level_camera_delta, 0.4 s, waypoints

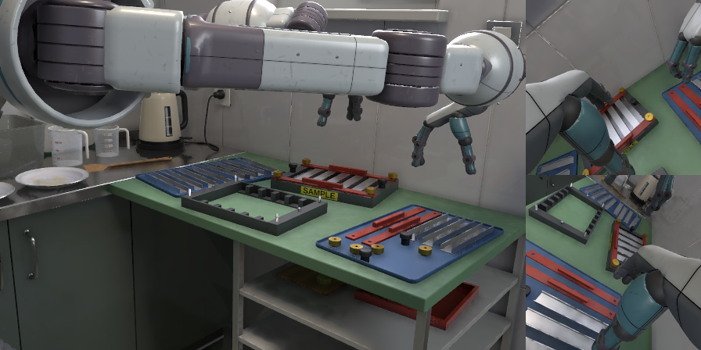R 433 318 1274, 4 100 -4, -69 6 72, 115, tips 22 -10 153, 30 125 155, 6 126 154. L 199 234 1401, 0 100 0, -71 0 -71, 115, tips 22 10 153, 30 -125 155, 6 -126 154. Base. Camera 477, 1 27 96, 100 -2 0

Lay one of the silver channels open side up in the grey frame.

R499510501500500500467t500518501i500482500m500482500 L458500561498501501467t500482501i500518500m500518500 B500500500
